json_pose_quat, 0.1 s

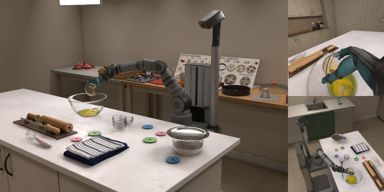R 380 -471 172, 71 34 -62, 44 -90 0, 72, tips 15 -5 104, 18 79 105, 3 81 105. Base. Camera 1689 1072 614, -74 -63 -24, -64 77 -2
{"arm": {"position": [0.380, -0.471, 0.172], "rotation": [0.097, -0.877, -0.202, -0.425], "gripper": 0.072, "thumb": [0.015, -0.005, 0.104], "index": [0.018, 0.079, 0.105], "middle": [0.003, 0.081, 0.105]}, "base": [0.000, 0.000, 0.000]}

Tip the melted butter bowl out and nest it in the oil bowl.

{"arm": {"position": [0.371, -0.475, 0.173], "rotation": [0.095, -0.837, -0.155, -0.516], "gripper": 0.058, "thumb": [0.015, 0.010, 0.106], "index": [0.018, 0.071, 0.106], "middle": [0.003, 0.073, 0.104]}}
